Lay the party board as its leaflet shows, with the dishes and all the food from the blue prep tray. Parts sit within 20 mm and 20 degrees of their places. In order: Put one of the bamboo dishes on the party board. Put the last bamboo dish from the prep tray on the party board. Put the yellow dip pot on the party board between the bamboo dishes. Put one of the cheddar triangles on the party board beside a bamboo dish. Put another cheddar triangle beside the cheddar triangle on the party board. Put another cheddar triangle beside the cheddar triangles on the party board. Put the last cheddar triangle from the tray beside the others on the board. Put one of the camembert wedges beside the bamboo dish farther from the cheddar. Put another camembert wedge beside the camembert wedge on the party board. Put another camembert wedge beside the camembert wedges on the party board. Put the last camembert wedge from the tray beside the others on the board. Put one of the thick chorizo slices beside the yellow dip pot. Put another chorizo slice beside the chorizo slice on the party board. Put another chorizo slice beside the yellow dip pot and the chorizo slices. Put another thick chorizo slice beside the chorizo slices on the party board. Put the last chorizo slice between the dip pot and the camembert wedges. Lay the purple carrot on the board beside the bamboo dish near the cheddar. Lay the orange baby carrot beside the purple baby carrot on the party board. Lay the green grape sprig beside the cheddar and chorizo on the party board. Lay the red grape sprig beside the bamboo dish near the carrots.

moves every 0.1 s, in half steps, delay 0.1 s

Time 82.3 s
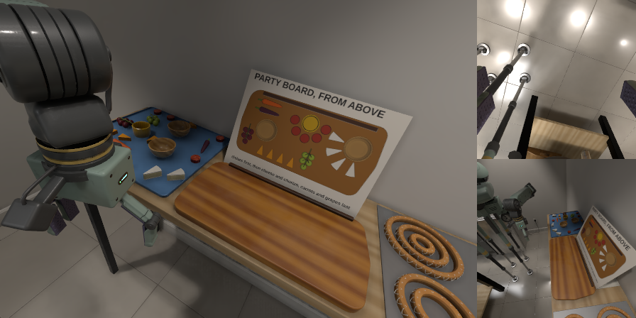C536 R462576298500600500599500487120e389523350

hold
B501498500
B502494500
B504488500
B507482500
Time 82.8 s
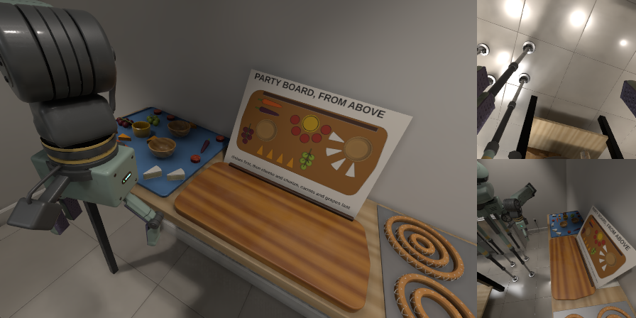C536 R464576298500600500599500487120e390523351

B509476500
B510472500
B511468500
B513464500
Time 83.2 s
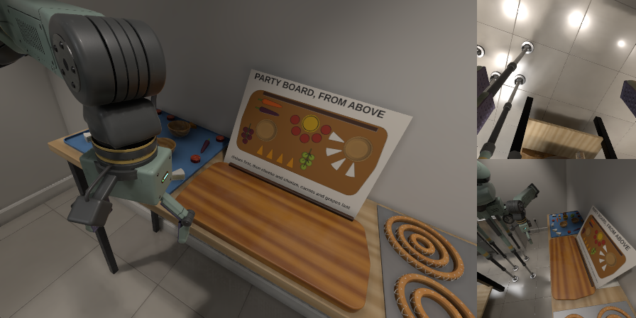C536 R475576301500600500599500487120e400523353

B514461500
B515460500
B515460500
B515460500
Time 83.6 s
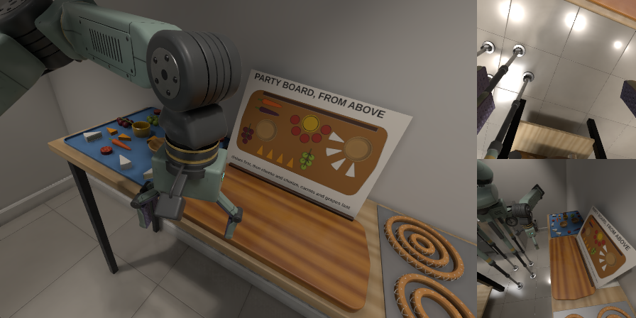C536 R495576305500600500599500487120e422523358

B514460500
B514462500
B513465500
B511469500
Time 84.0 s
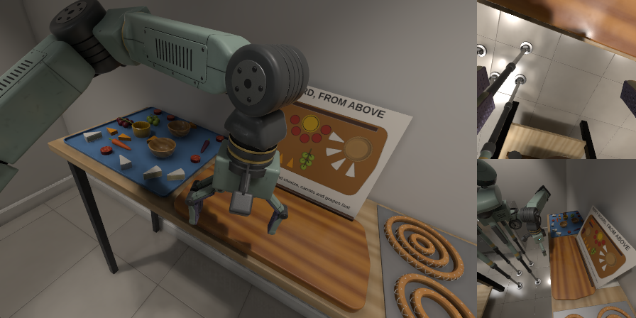C536 R513576309500600500599500487120e440523361

B509473500
B508478500
B506484500
B504490500
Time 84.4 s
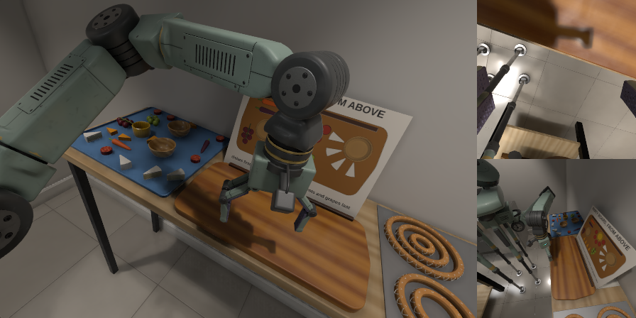C536 R523576311500600500599500487120e449523363

B502496500
hold
hold
hold
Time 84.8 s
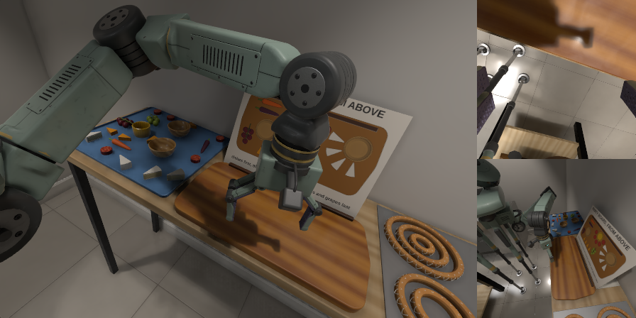C536 R525576312500600500599500487120e451523364

hold
R495500506500500500478e497508507
R486500516e491522520
R467500538e481550542
R451500559e459560554
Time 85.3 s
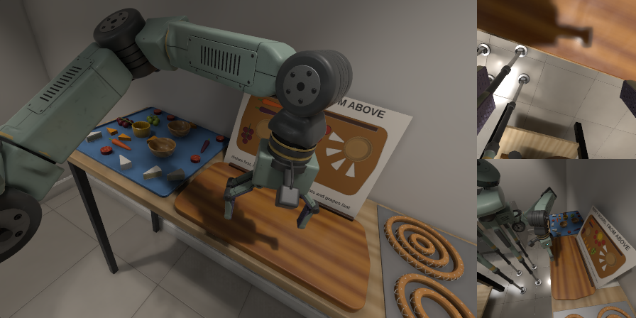C536 R523576313500600500599500487117e450525366

R439502573e432544550
R433500577e416526538
R429500582
R431500582e401514522
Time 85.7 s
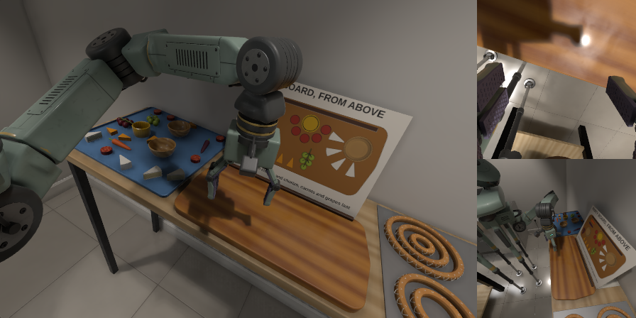C536 R511576328501600500599499487098e437535376

R431500582e400510515
R429500582
R429500582
R432500581e408512494
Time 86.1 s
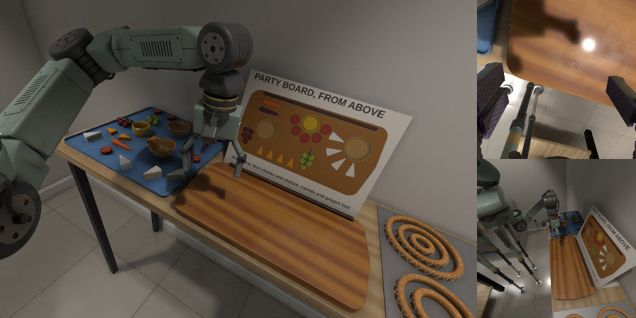C536 R495576346501600500599499487098e415539381

R432500579e406498483
R432500579e414502482
R432500581e419508480
R432502579e423496471
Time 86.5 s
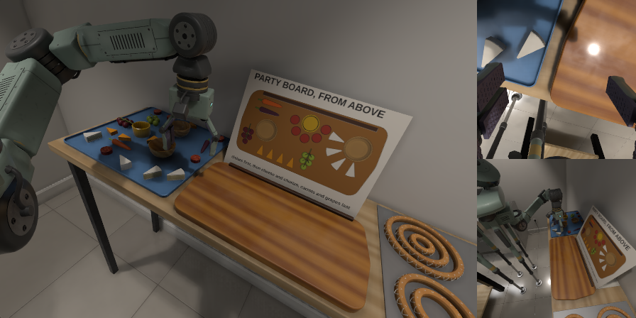C536 R479576363501600500599499487098e394542378

R429504582e426490465
R432506581e437500470
R437522574e444498469
R442538568e450506475
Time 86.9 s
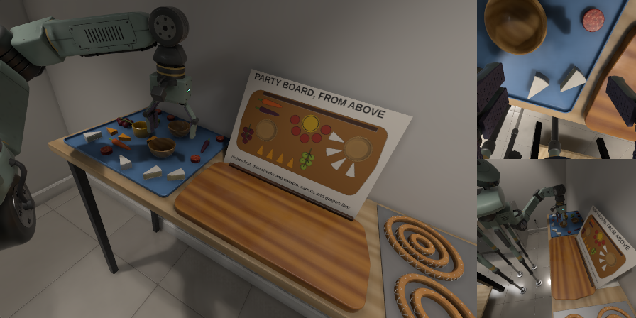C536 R464577381500600500599500487098e378542372

R461538546e468516487
R479532526
R493516510
hold
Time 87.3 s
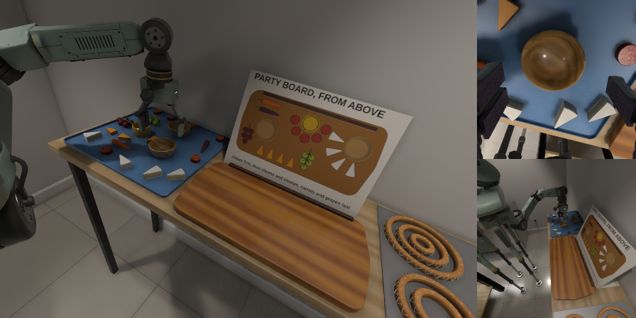C536 R455584392500600500599500487098e370545368

hold
R500502500
hold
R498508499
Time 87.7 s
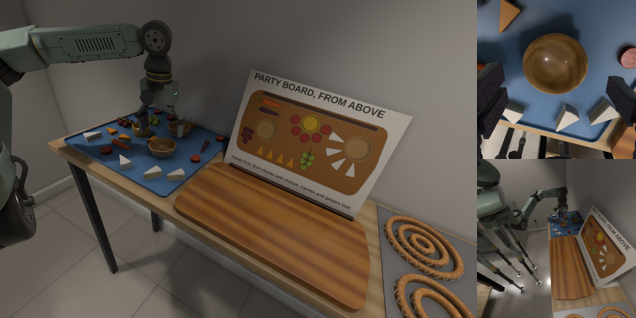C536 R455585392500600500599500487098e370545368

R499516497
R501532498
R500544500
R500548500
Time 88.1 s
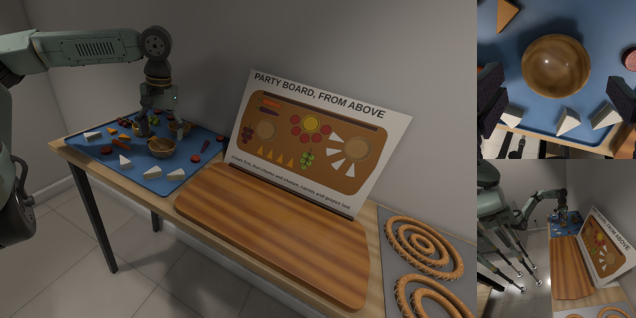C536 R455589391500600500599500487098e370547368

R500544500
R500530500
R500516500
hold
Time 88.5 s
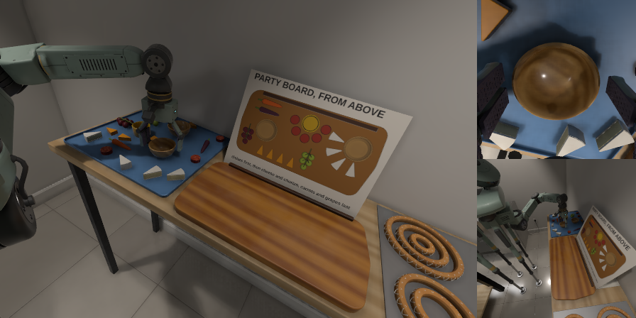C536 R455598392500600500599500487098e368552369

R500502500
R500500500500500500477
hold
hold
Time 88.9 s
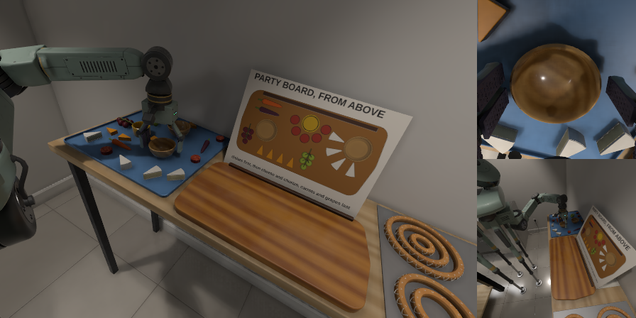C536 R455599392500600500599500487097e368552369

hold
hold
hold
hold
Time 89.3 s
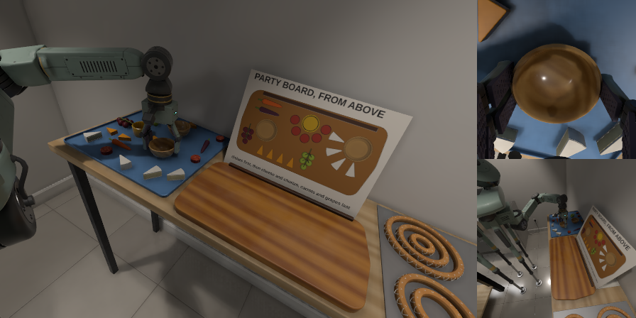C536 R455599392500600500599500487080e368552369

R500500500500500500495
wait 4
R507486494
R517472488
R539456469
R560448453
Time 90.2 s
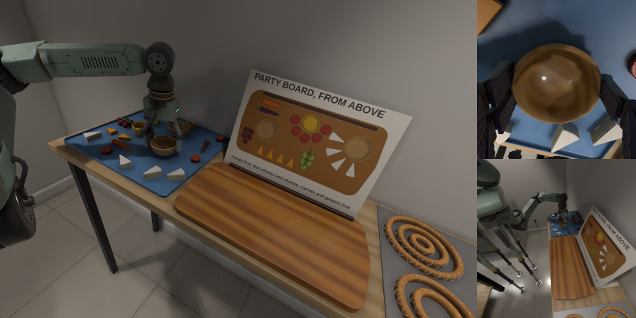C536 R457595389500600500599500487080e370550370

R572456441
R581468436
R584484433
R584496433
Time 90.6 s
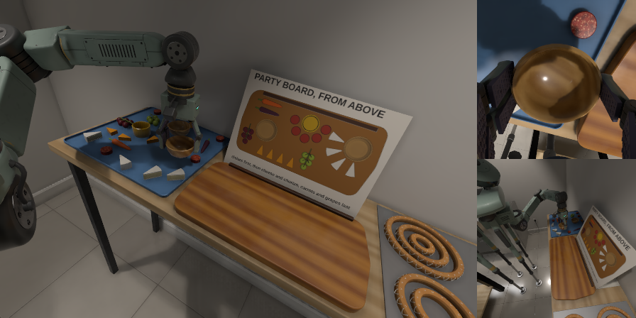C536 R476586375499600500599501487080e388540375

R583500435
R583502435e590494520
R581512434e594512522
R581524436498498499500e594510515
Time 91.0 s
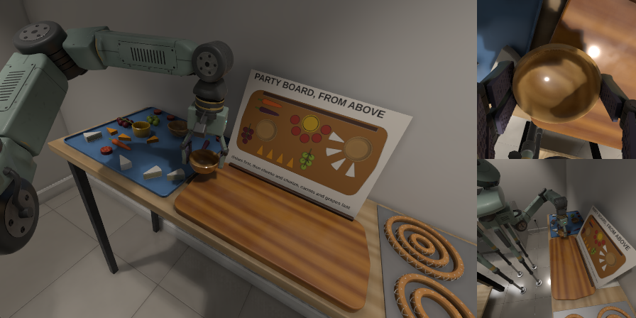C536 R493586362499600500599501487080e402537378

R573532443
R563534450
R541526468
R518516486501500498500
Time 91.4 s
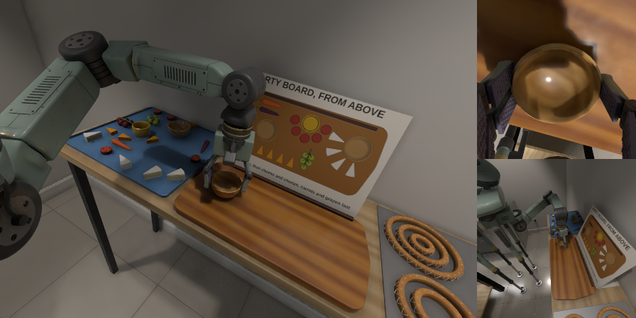C536 R508593350499600500599501488080e422539380

hold
R500502500
hold
hold
R500500500500500500514
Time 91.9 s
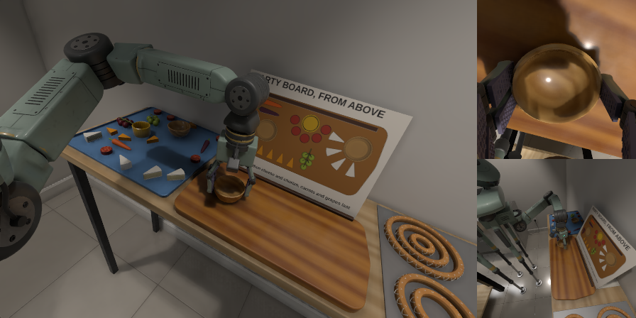C536 R509594349500600500599500488080e424539380

R500500500500500500509
hold
hold
hold
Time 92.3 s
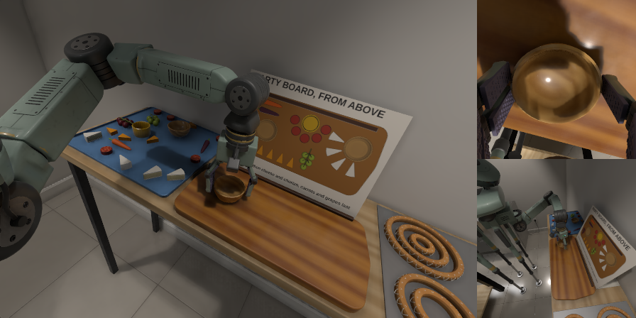C536 R509594349500600500599500488089e424539380

hold
R499496502
R500490500
R500478500
R500466500
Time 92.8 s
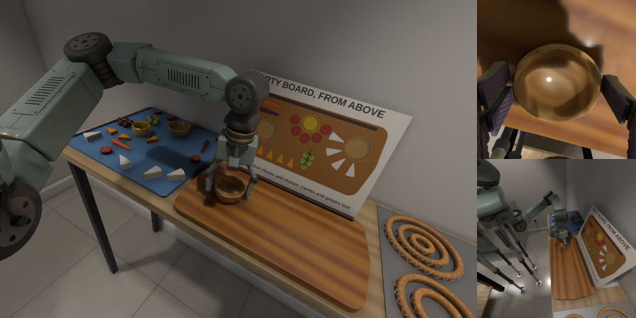C536 R509593349500600500599500488089e424539380

R496466509
R486478525500498500500
R472490546500498500510
R457498568500496500500
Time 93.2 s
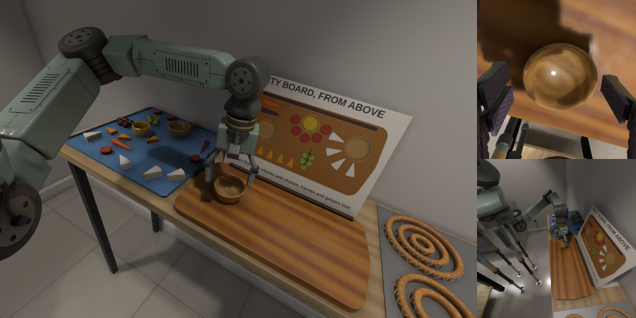C536 R507587353500600500599500489089e420537380

R448500584500494500500
R443500588500494500500
R443500588500494500500
R443500590
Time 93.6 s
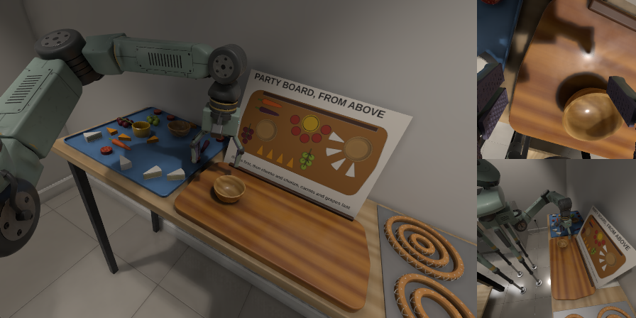C536 R497586369500600500600500492099e408540380

R444500591502496501500
R445500589502494501500
R445500589502494501500
R443500588502494501500
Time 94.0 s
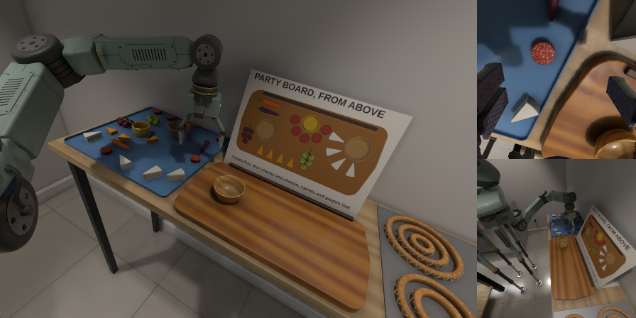C536 R484586388501600500600499496099e396544380

R444500587499494502500
R445502589502494501500
R445502589502494501500
R446500587502494501500
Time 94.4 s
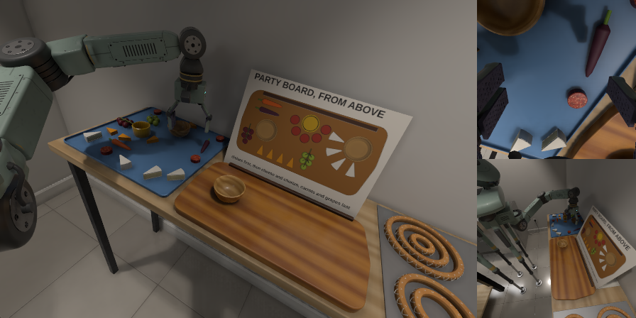C536 R471586408500600499600500500099e389547378

R455502574
R467510551502496501500
R481514531
R494514513
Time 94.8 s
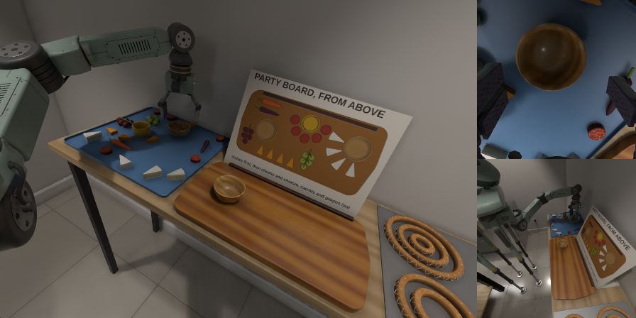C536 R461588425500600499600500504099e387549378

R501510503
hold
R501502498
hold
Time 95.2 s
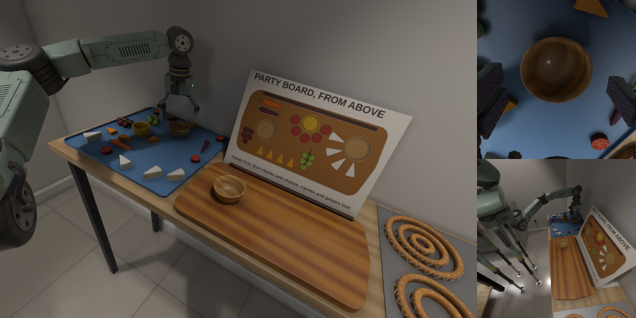C536 R460590426500600500600500504099e386550378

R500500500
hold
R500500500
R500508500
R500520500
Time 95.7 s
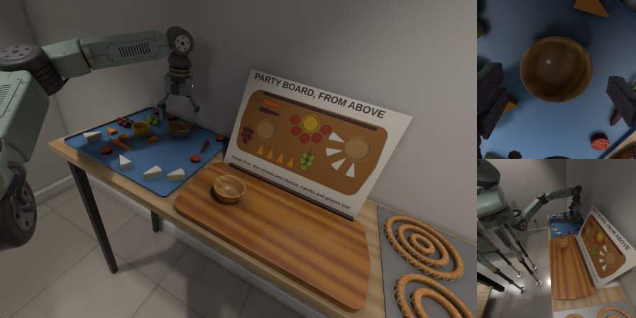C536 R460590425500600500600500504099e386550378

R500530500
R498536499
R500532500
R500522500
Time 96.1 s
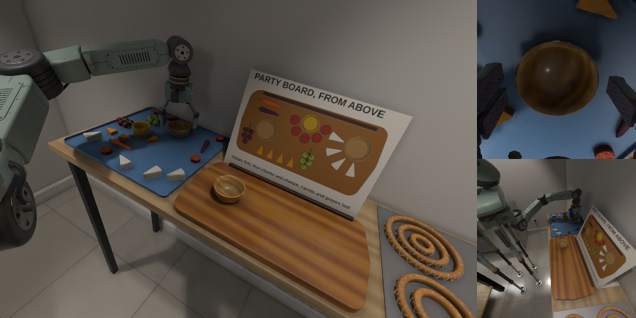C536 R460597425500600500600500504099e385553379

R500510500
R500504500
hold
R500500500500500500476
hold
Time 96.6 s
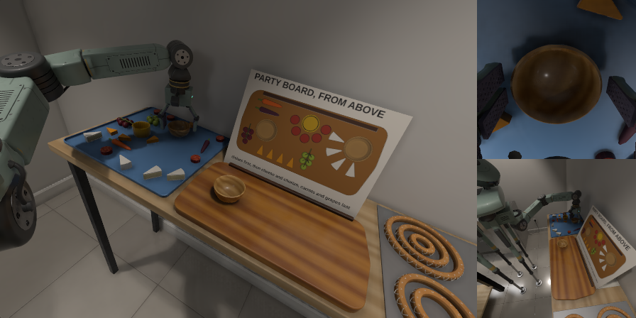C536 R460599425500600500600500504099e385554379

hold
hold
hold
hold
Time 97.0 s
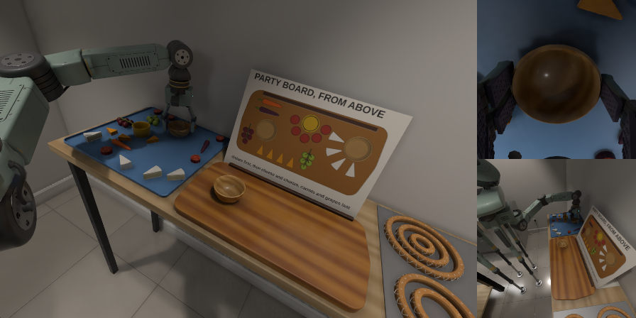C536 R460599425500600500600500504080e385554379

hold
R500500500500500500493
R500500500500500500504
hold
hold
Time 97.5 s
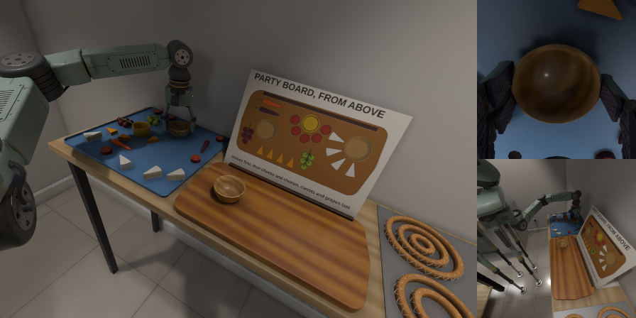C536 R460599425500600500600500504080e385554379

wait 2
R500488500
R501472498
R503454495
R510442489
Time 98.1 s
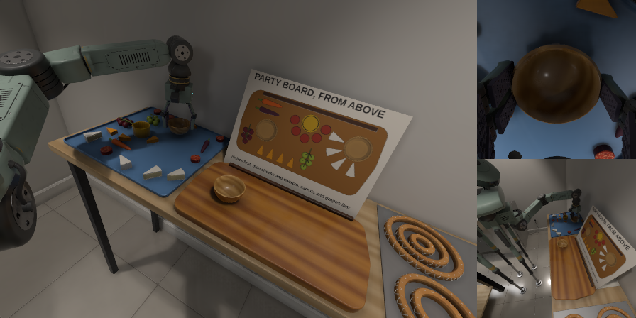C536 R460593425500600500600500504080e386552378

R526436468
R541444444
R554462431
R563480421
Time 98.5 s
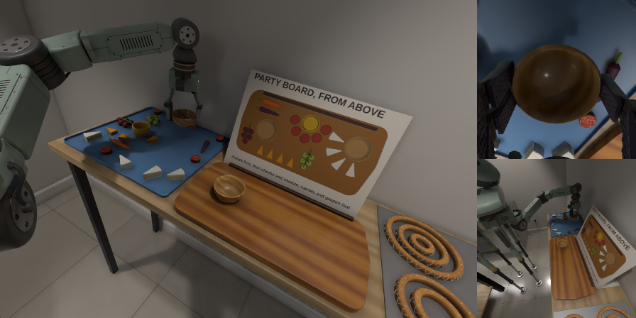C536 R467582416500600501600500504080e388546378

R567492419
R569498418
R570500420
R573500424
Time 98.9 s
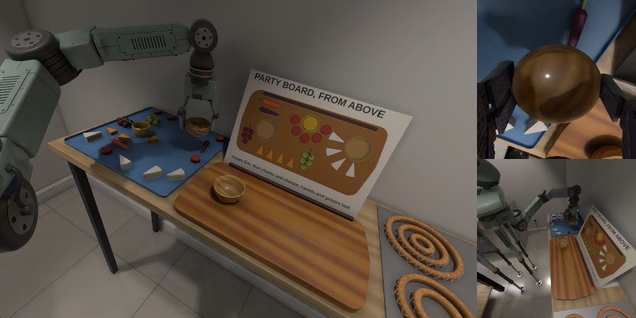C536 R482580399499600501600501504080e396542379

R574500422
R576500423
R574500426
R575500429
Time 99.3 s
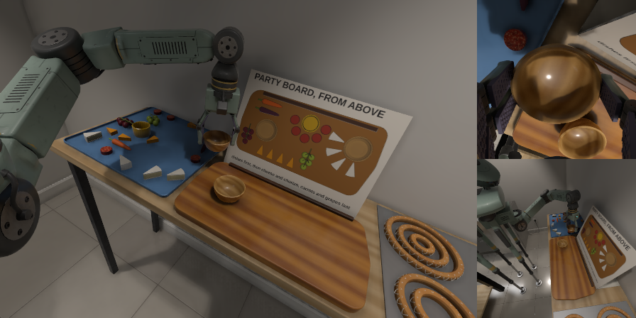C536 R499580382499600500600501504080e409539380

R579500429
R581500430
R580500432e581484483
R581498434
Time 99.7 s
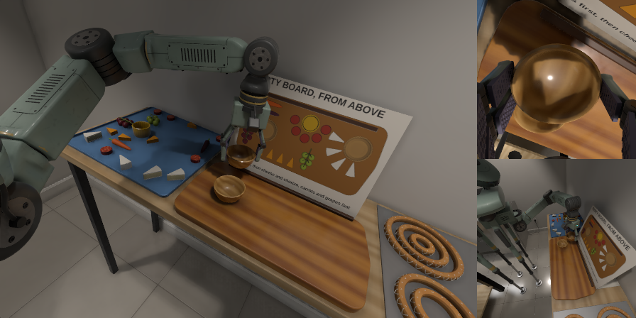C536 R519581364499600500600501504080e431535378

R583500435
R582500437501498498500
R583500440
R588500439
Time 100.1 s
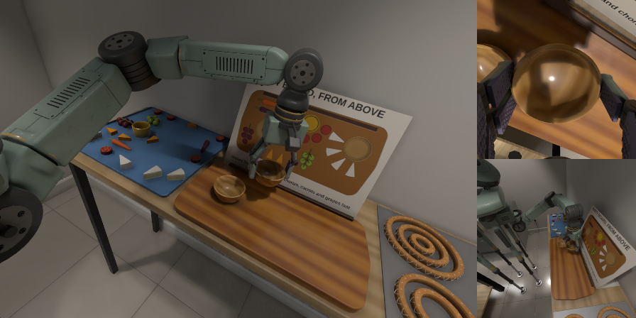C536 R535580352499600500600501505080e446534373

R589500442
R590500445
R592500446
R593502446
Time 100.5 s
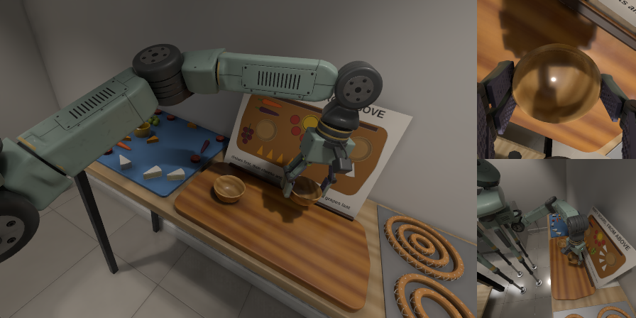C536 R557580338499600500600501505080e471536359

R594508451
R587518455
R572532463
R554544474
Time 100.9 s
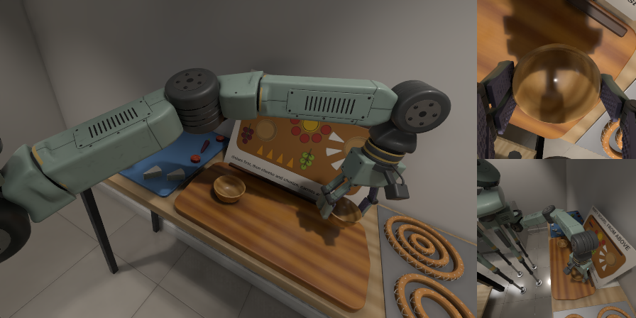C536 R574583328499600500600501505080e486540346

R528550491
R509546500
R501530503
R499516502
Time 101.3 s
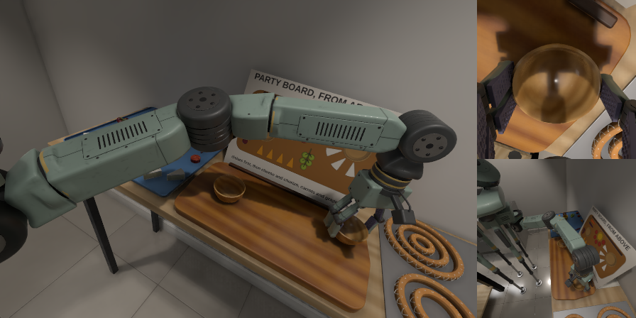C536 R579593326500600501600500505080e492546341

hold
hold
hold
R500502500500500500514
R500502500500500500509
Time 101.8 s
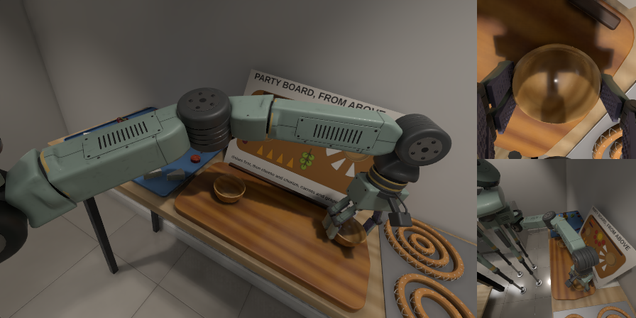C536 R579594326500600500600500505080e491546342

hold
hold
R500498500
hold
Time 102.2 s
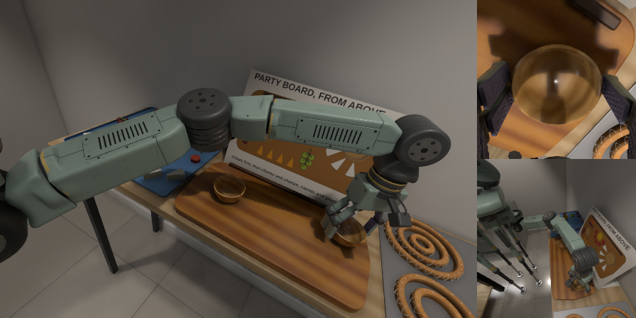C536 R579594326500600500600500505089e491547342

R500496500
R500490500
R500478500
R500464500
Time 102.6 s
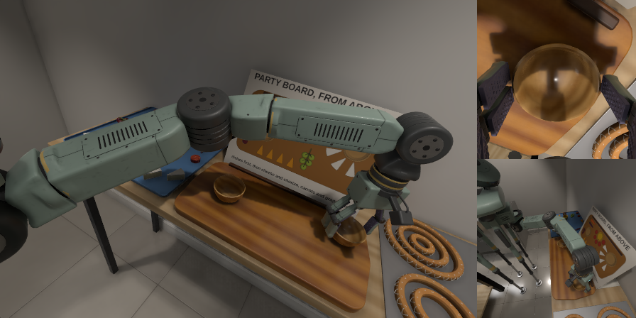C536 R579592326500600500600500505089e491545341

R491462505
R478472514
R459486527500498500479
R435494540
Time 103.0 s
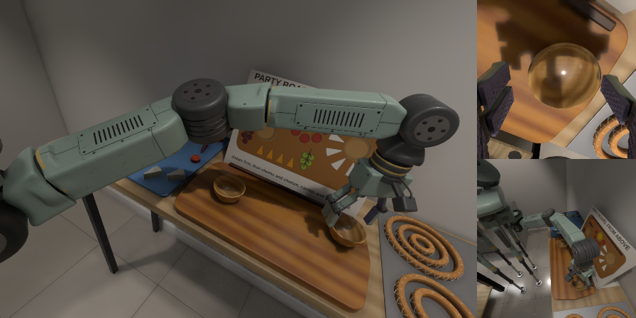C536 R574586329500600501600500505088e487542346

R418498552499498502500
R409500557499496502500
R409500557e411482569
R408500556497498501500e410482562
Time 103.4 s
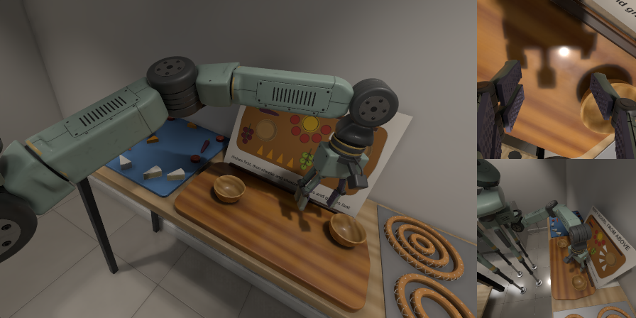C536 R555586341501600501600499508068e468538363

R410500555499496502500
R410500555499496502500
R408500556
R409500557499498502500
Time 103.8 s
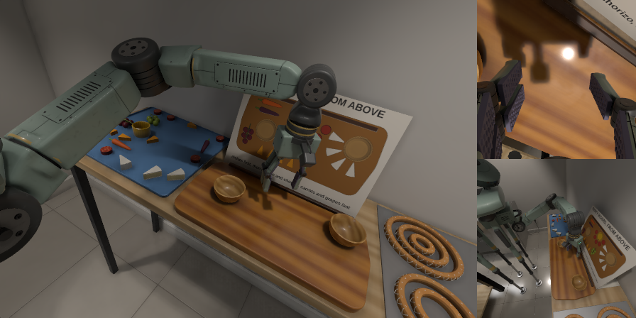C536 R538586351501600500600499510068e453536371

R410500555499496502500
R408500556
R410500555499498502500
R410500555499498502500
